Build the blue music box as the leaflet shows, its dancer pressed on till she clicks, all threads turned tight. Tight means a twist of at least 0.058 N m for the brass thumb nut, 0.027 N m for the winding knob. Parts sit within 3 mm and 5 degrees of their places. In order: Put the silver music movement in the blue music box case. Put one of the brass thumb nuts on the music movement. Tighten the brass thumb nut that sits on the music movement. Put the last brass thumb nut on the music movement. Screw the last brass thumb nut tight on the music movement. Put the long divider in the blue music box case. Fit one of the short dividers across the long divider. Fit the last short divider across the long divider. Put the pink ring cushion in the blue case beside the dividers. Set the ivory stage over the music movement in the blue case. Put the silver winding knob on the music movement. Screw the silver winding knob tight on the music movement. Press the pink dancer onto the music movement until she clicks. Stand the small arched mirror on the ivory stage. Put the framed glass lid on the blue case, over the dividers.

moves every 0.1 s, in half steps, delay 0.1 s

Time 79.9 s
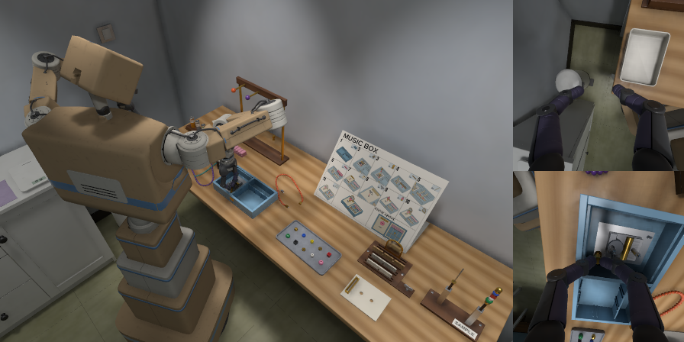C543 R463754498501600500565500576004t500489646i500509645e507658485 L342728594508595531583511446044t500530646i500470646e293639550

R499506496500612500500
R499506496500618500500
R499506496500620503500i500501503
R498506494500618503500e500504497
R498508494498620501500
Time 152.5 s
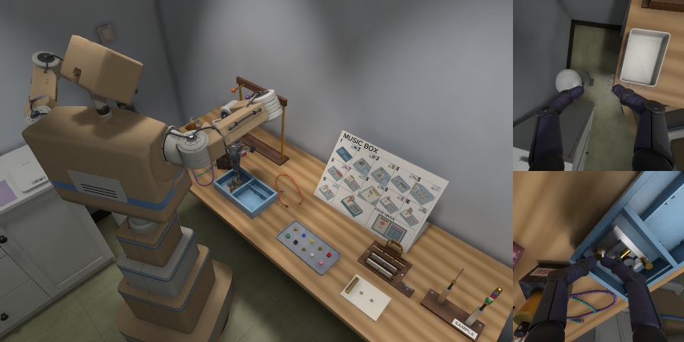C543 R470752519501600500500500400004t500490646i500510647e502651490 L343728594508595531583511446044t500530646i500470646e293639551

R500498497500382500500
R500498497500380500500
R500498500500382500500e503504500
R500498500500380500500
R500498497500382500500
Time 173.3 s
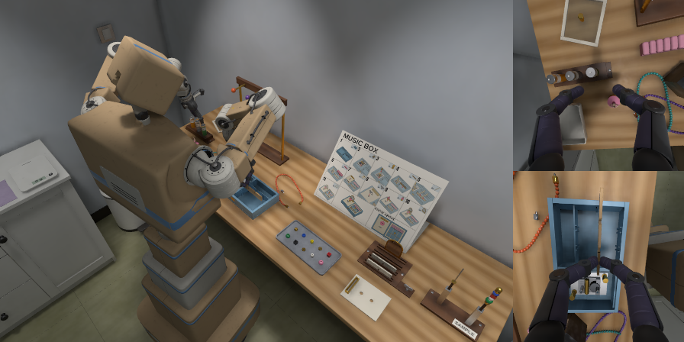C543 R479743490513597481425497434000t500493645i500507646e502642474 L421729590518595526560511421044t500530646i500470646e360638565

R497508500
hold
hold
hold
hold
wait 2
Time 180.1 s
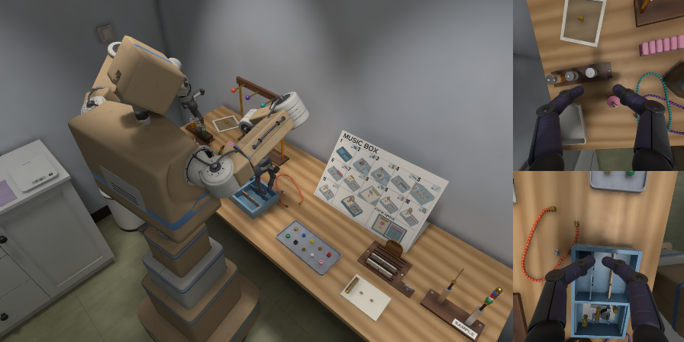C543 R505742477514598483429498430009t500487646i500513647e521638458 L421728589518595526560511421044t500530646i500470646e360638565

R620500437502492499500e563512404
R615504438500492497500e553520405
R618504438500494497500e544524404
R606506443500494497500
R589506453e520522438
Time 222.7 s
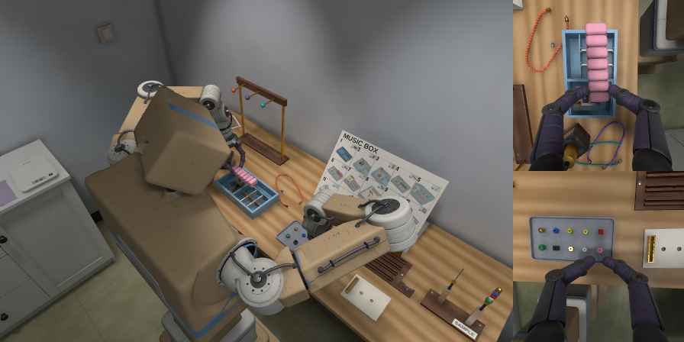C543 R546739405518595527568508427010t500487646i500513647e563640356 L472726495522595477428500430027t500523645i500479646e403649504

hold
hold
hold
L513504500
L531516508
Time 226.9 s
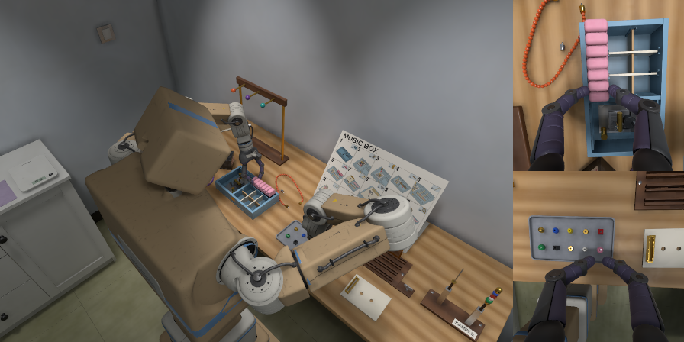C543 R545739406518595527568508427010t500487646i500513647e563640356 L490749502521594474425499434027t500523645i500479646e428661498

L499508498503500500500
L497512497
L497510497500498500500
L497506497
hold
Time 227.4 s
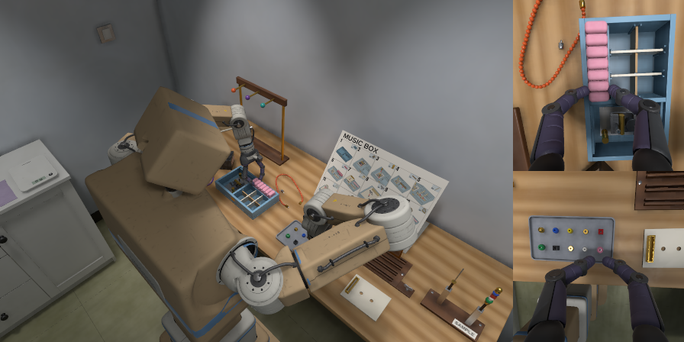C543 R545739406518595527568508427010t500487646i500513647e563640356 L491752502521594475425499433027t500523645i500479646e430663498

L496500495
hold
hold
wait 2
Lt500491497i500511497
Lt500501500i500501500
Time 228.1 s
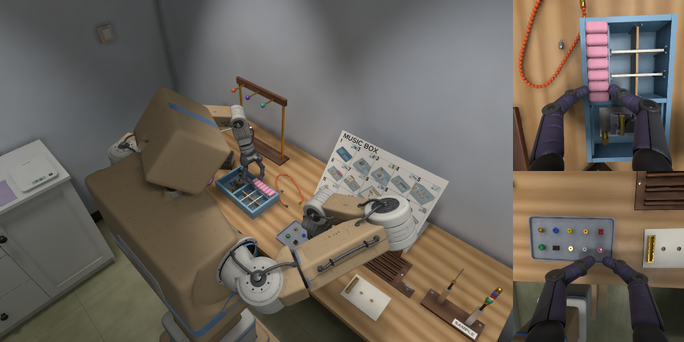C543 R545739406518595527568508427010t500487646i500513647e563640356 L491752502521594475426499433027t500523645i500479646e429663498

Lt500502500i500498500
L497500497t500503500i500496500
hold
hold
Li500496501
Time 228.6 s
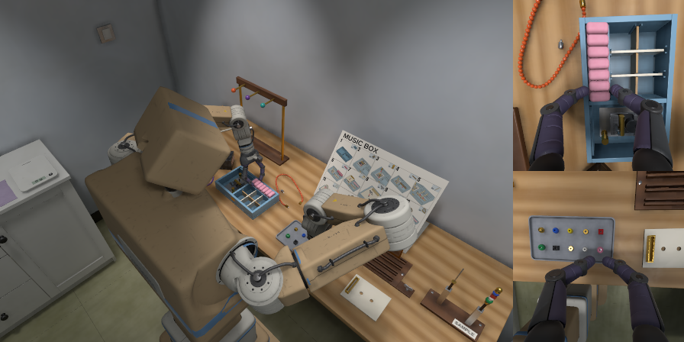C543 R545739406518595527568508427010t500487646i500513647e563640356 L491752502521594475426499433032t500527646i500478645e429663498

Li500495501
hold
Li500494502
hold
Li500494502
Li500494502
R503498495t500491500i500509500 L497492497i500494502
R511498485 L497480497
R527502467497498500500t500493500 L497468497502506499500
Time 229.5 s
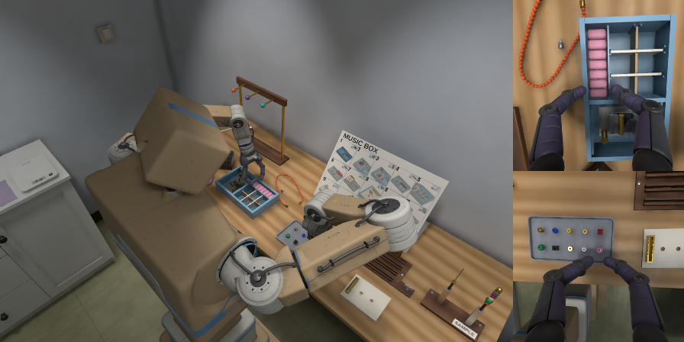C543 R546739405518595527568508427018t500482646i500517647e564640356 L490751502521594475426499433038t500527646i500472647e429663498

R544506447493496501500 L496464495505514496500t500501500i500501499e497472503
R558512432490496501500e524524414 L493464495510528494500
R570518424489496502500e520532406 L489464496518544490500
R566526433489496502500e513536417 L486466496522554486500
R555532447490496501500e507540441 L483468499525562486500t500501500
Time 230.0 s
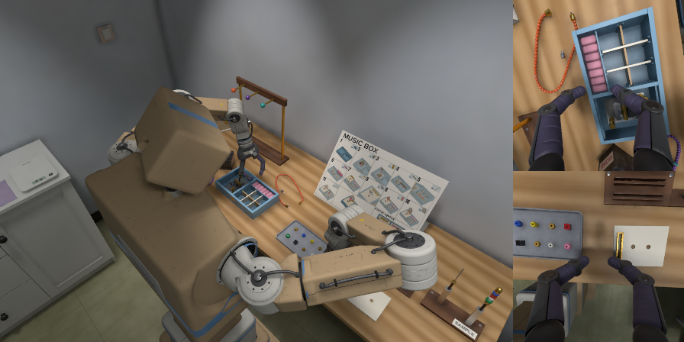C543 R561742390516597520570503429028t500478646i500522647e569645337 L489742502521595479412509454039t500528646i500472646e426656500

R535532467 L480472498525564489500
R517524486496498498500 L482474500523562490500
R507514496 L482476500525564489500
R500506500500500500500 L480478498525564492500
R497500500 L482478497525564495500
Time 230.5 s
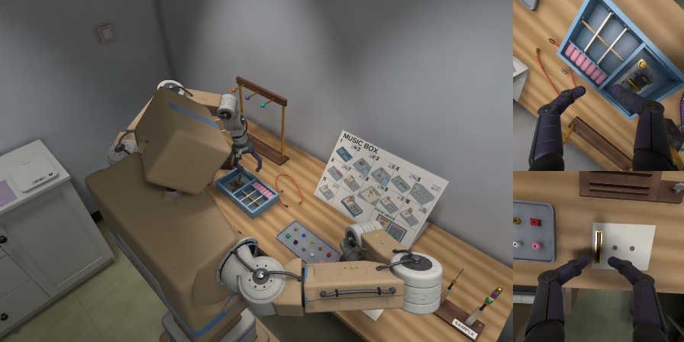C543 R568750384515598516571500430028t500478646i500522647e570651329 L485736503522597489404523515040t500529646i500472646e419647501

L480480498526564496500e492470497
L482480500526562496500e492472497
L483480499524564498500e492474497
L482482497526564499500e493474495
L480482498527564501500e495474494
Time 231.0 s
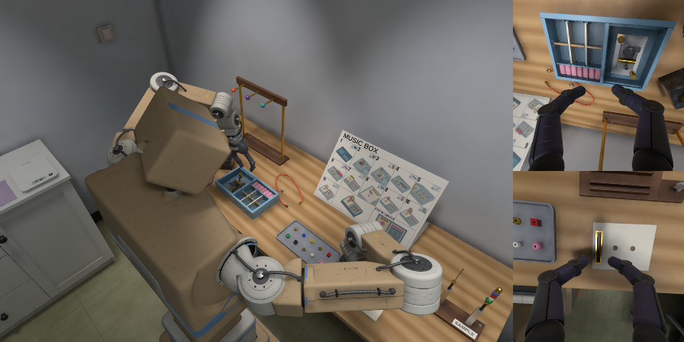C543 R568750384515598516571501430028t500478646i500522647e570652329 L480731503522598499431516571040t500529646i500472646e415640501

L480480498525564502500e490484498
L482480500524564503500e487492500
L480482498525564505500
L480482498526564506500
L477480498525562508500
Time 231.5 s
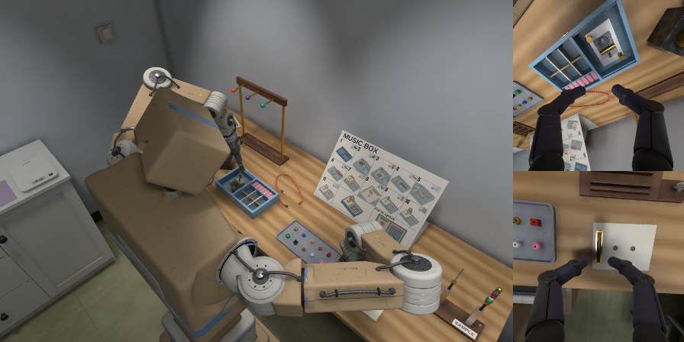C543 R568750384515598516571501430028t500478646i500522647e570652329 L475727503522597510484494599040t500529646i500472646e411635500

L477480498525562508500e487496500
L476478500526562509500
L474478501526562512500
L474480501523556512500e487498500
L476480500519546510500e484504503
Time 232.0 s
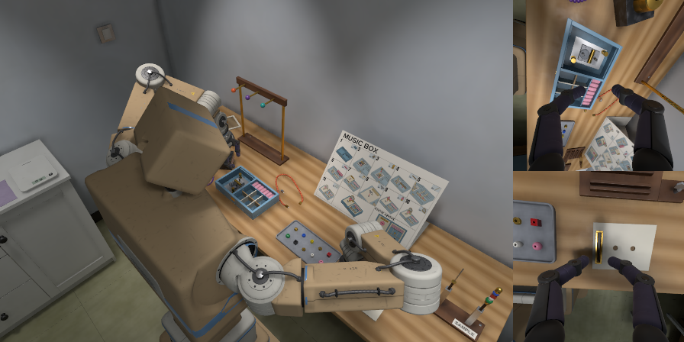C543 R568750384515598516571501430028t500478646i500522647e570652329 L470722504522595520541472587040t500529646i500472646e407631500

L480484498512534508500
L486488499510520505500
L492494499505510503500
L496496498
L496496498500502500500
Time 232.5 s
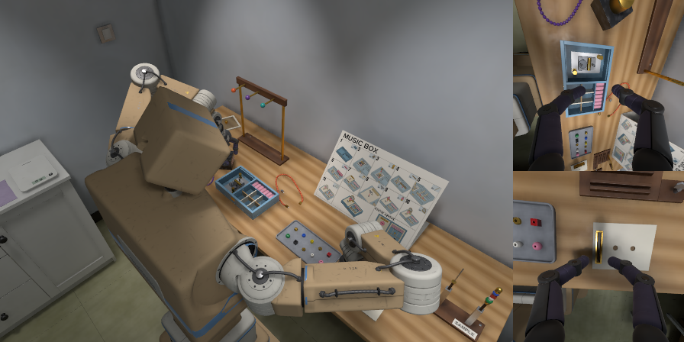C543 R568750384515598516571501430028t500478646i500522647e570652329 L466719504522595524561467573040t500529646i500472646e404631500

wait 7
R497498500
hold
hold
hold
R503508503
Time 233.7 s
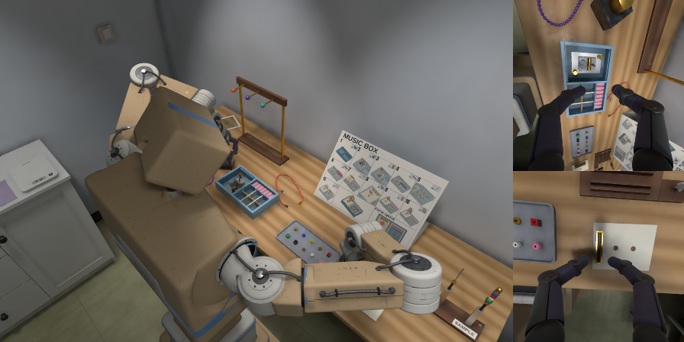C543 R568750384515598516571501430028t500478646i500522647e570652329 L466719504522595524561467572040t500529646i500472646e403631500

R507522508
R509536511499500498500
R509544511
R505536506
R501522502
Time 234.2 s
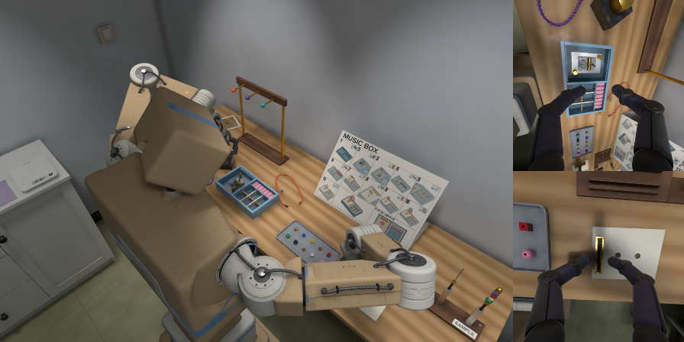C543 R570757386515598515571500430028t500478646i500522647e570656333 L466719504522595524561467572040t500529646i500472646e403631500

R500510500
hold
R500498500
hold
hold
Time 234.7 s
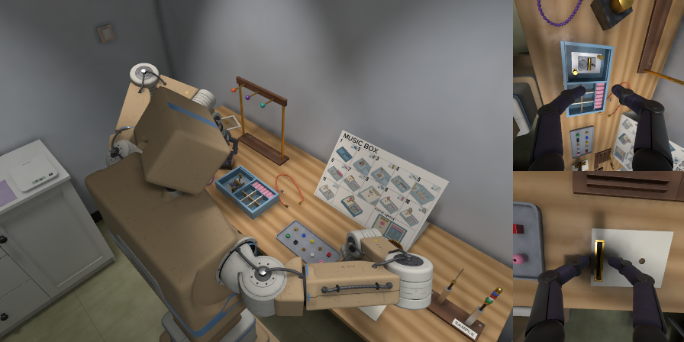C543 R570761387516598515571500430028t500478646i500522647e570659334 L466719504522595524561467572040t500529646i500472646e403631500

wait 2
Rt500505500i500494500
R497498497501498502500
Rt500505500i500494500
R499498498500500500500t500505500i500494500
R499496498t500505500i500494500
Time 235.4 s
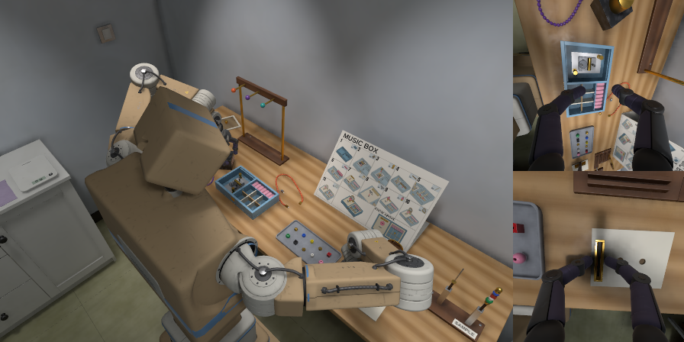C543 R570761386515598516572501430016t500483646i500516647e570659333 L466719504522595524561467572040t500529646i500472646e403631500

Rt500505500i500494499
Rt500501500i500497499
Rt500510495i500484492
Rt500519490i500470484
R499496498t500525485i500463476
R499486498t500524486i500464477
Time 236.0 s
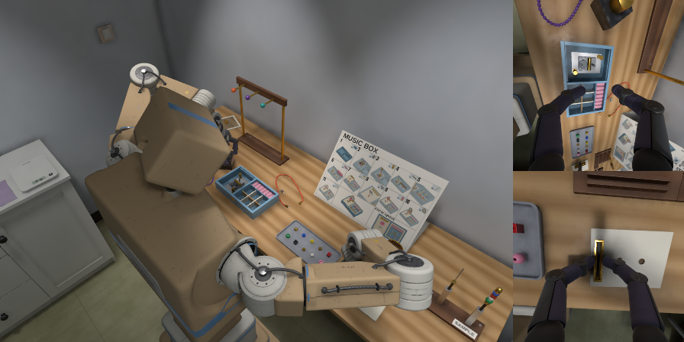C543 R570761386515598516572500430008t500487645i500512646e570659333 L466719504522595524561467572040t500529646i500472646e403631500

R499474498500504500500t500524487i500464477
R496468501500520503500
R494468502498536504500
R490470506497552505500
R485472507497562508500
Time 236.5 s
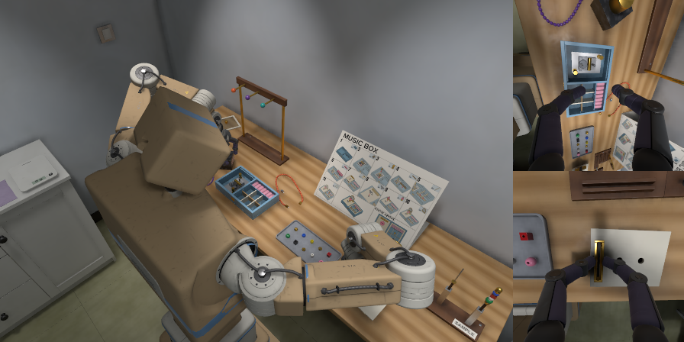C543 R570755387515598513561501421007t500488645i500512646e570656334 L466719504522595524561467572040t500529646i500472646e403631500

R484474509495568507500
R482476510495568504500e493488551 Le503502500
R482478510497570503500e490488550
R482480510497572500500
R481484511496570498500e487488553
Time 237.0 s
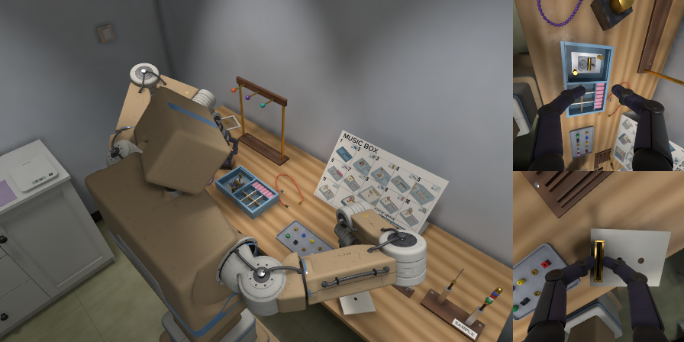C543 R566749389515599501505500400007t500488645i500512646e569653344 L466719504522595524561467572040t500529646i500472646e403631500

R479484513497570497500e485484553
R479482513496568495500e482476553
R478482511496564495500e479476552
R481484511498554494500e478476548
R482488510498544494500e480484541
